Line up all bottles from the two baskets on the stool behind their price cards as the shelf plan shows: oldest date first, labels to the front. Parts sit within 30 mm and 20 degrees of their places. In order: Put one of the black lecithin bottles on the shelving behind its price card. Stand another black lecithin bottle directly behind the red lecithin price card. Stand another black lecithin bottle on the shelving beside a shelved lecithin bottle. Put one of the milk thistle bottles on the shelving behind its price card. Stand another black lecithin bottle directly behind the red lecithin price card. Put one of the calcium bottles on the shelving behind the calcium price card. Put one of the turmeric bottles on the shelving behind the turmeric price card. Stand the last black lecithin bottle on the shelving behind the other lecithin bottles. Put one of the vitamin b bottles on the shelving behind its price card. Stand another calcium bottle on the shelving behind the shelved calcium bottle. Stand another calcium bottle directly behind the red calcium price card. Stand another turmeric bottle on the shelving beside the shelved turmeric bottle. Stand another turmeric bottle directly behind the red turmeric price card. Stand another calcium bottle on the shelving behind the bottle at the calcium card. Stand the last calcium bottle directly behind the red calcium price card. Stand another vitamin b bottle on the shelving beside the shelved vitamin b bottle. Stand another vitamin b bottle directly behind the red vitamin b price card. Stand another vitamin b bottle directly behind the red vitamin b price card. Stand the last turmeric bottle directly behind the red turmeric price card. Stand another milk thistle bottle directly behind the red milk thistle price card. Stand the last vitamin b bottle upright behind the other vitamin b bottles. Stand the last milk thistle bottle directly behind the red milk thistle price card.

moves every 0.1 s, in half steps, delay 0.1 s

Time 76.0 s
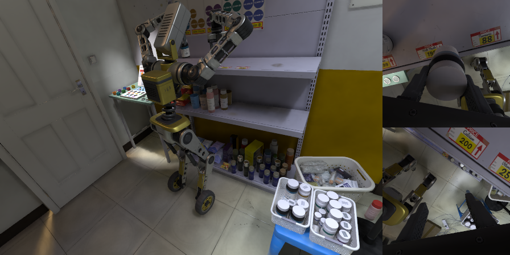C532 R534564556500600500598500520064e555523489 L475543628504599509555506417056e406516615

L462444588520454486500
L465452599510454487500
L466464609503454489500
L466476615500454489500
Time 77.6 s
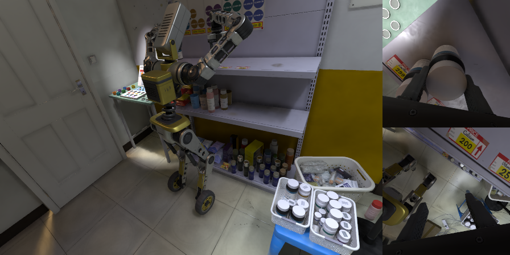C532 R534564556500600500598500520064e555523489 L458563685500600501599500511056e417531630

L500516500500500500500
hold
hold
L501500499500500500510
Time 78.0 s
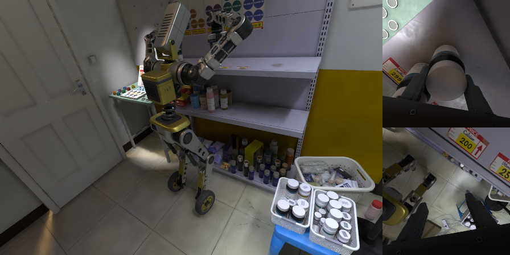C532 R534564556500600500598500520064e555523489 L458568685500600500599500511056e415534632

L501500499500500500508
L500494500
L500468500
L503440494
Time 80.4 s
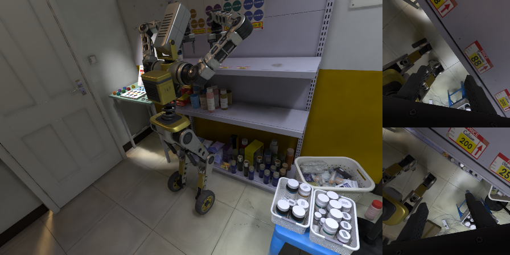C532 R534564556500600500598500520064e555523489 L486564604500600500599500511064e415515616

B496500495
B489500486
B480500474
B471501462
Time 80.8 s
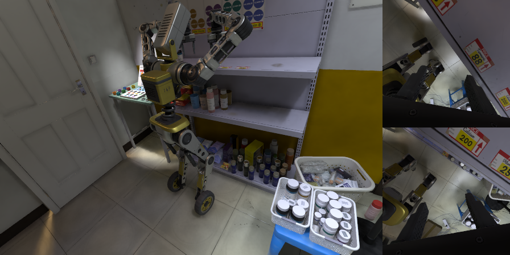C532 R533564554500600500598500518064e553523485 L486564602500600499600500509064e415515615

L500500497 B463502452
B457502444
R500500497 B451503436
B447504430
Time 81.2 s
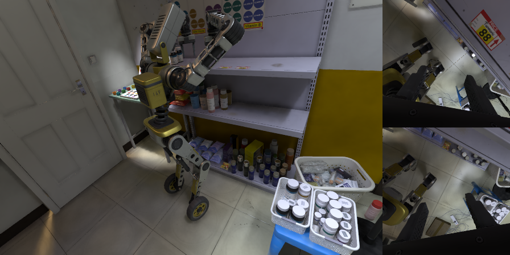C532 R524564528500600500600500503064e530523454 L485564583500600500600500493064e418515607

B443504425
L500500500 B441504422
B440504420
B440505421
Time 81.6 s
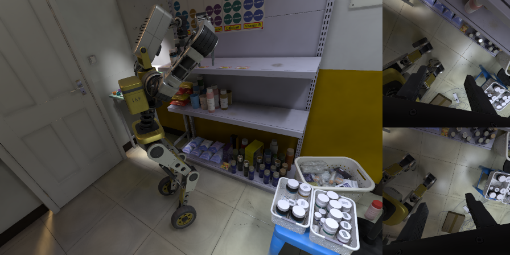C532 R505564495500600500598500480064e493524421 L480564558500600500596500471064e420515596

B442504423
B445504427
B449503433
B454503440
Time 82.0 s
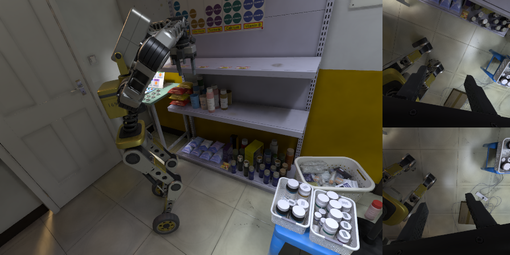C532 R479564468500600500591500458064e452524399 L468564535500600500587500450064e419515586

L500500502 B461502448
B468501457
R502500502 L502500502 B476501467
B484500479
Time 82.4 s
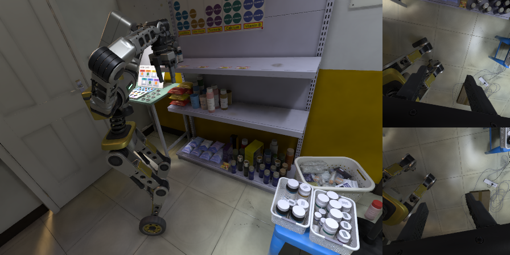C532 R460564455500600500585500447064e429524391 L459564523500600500579500439064e417515581

B493500490
R504500502 L502502502 B501500497
B509500498
B516500497
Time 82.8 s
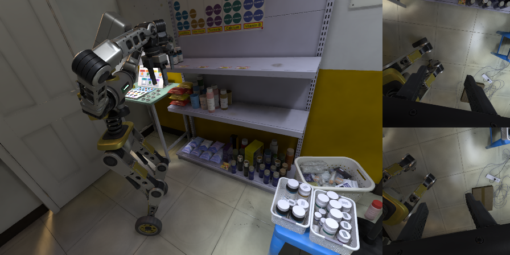C532 R456564452500600500582500443064e423523390 L457564519500600500576500435064e418515579

R502502500 L502500500 B523500495
B530500493
B537499491
B543499490
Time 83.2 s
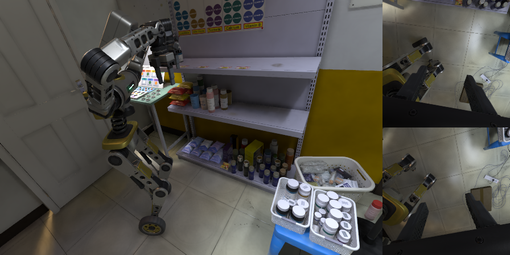C532 R466564450500600500581500442064e433523388 L468564518500600500575500434064e432515578

B549499488
B554500487
B559500486
B563499486
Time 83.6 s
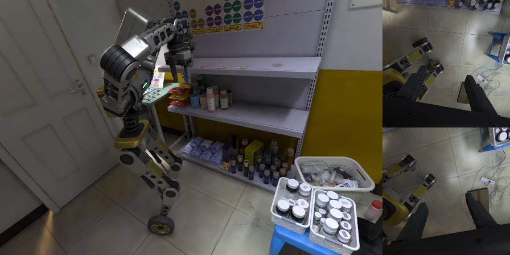C532 R486564446500600500579500439064e452523385 L491564513500600500573500432064e458515575

B566499485
B569499484
B571499483
B572499483
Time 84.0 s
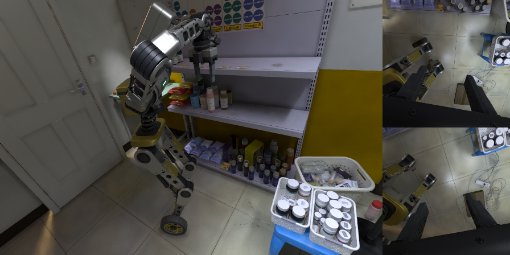C532 R510564441500600500577500436064e470523382 L517564508500600500570500429064e483515571

B573499482
B573498482
B572498483
B571499484
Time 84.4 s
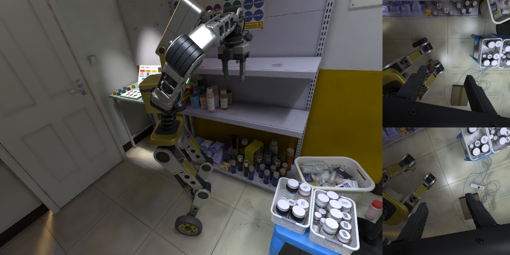C532 R542564431500600500573500431064e502523374 L553564498500600500566500425064e527515562

B568500484
B565499485
B561499486
B557499487
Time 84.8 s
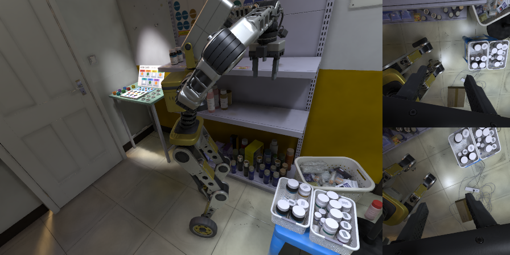C532 R568564422500600500569500428064e525523367 L583564488500600500562500422064e559515553

B552500487
B547500489
B541500491
B534499492
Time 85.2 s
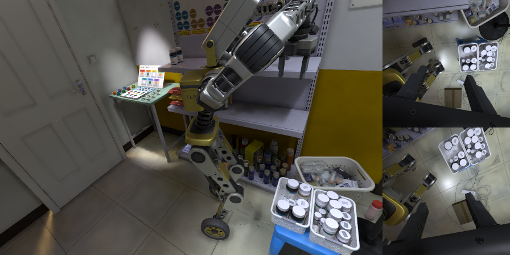C532 R588564414500600500567500426064e542523361 L604564480499600500559500420064e582515546

B527499493
B520500495
B514500497
hold
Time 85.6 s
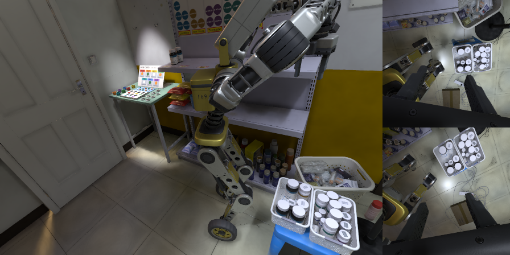C532 R597564410500600500565500424064e549523358 L615564475499600500558500418064e592515543

hold
hold
hold
hold
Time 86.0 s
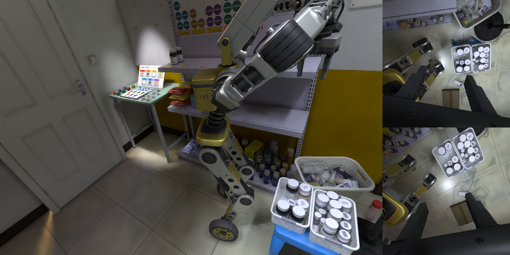C532 R597564410500600500565500424064e549523358 L615564475500600500558500418064e592515543

hold
hold
R501536496500504500506
R503576489500508500500
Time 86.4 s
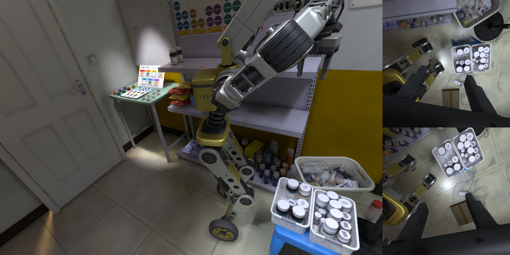C532 R598565410500600500565500424064e549524357 L616564475500600500558500418064e592515543

R503608482500510500500e504536472
R504622480500512500500e505538474
R503628482500512500500e509542474
R503628482500512500500e514544477
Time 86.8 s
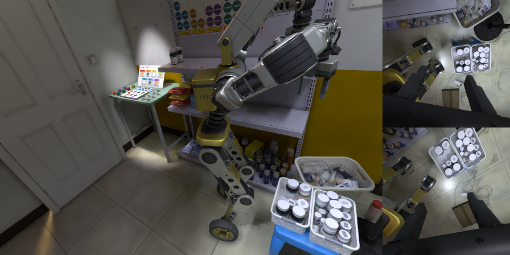C532 R598588406500600500559500419070e551533352 L616564475500600500558500418064e592515543

R504626480500512500500e517544480
R504626480500512500500e520546484
R503628482500512500500e525548486
R503628482499512498500e529552491
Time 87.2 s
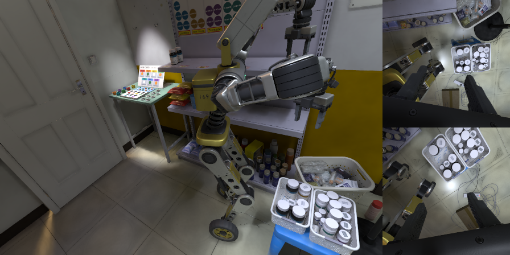C532 R599616402499600500551500414070e556543348 L616564475500600500558500418064e592515543

R503628482499512498500e528570488
R504626480502512499500e523584487
R504626480502512499500e517592489
R504628480499512498500e517588495
